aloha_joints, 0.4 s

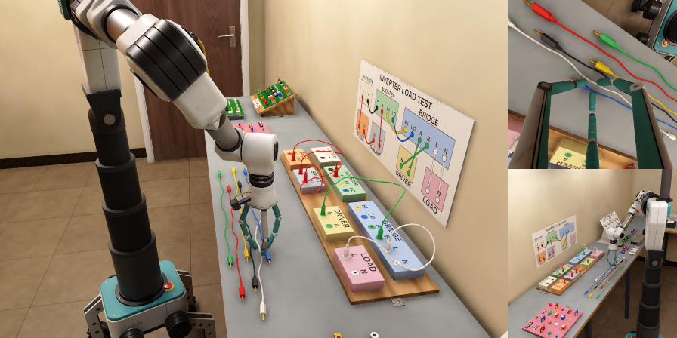R joints 41 87 -95 120 52 -48 -21, 281 -470 23, -1 -1 -100, 34 94 -1, 23, tips 0 -18 200, 15 9 199, -15 9 199. Torso joints 526. Base. Camera -107 -1194 703, 40 79 -47, 89 -46 -2
[0.708, 1.521, -1.664, 2.098, 0.908, -0.829, -0.375, 0.13, 0.000, -0.018, 0.200, 0.015, 0.009, 0.199, -0.015, 0.009, 0.199, 0.526, 0.000, 0.000, 0.000]

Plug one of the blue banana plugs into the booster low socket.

[0.701, 1.512, -1.666, 2.075, 0.913, -0.805, -0.386, 0.13, 0.000, -0.018, 0.200, 0.015, 0.009, 0.200, -0.015, 0.009, 0.200, 0.526, 0.000, 0.000, 0.000]
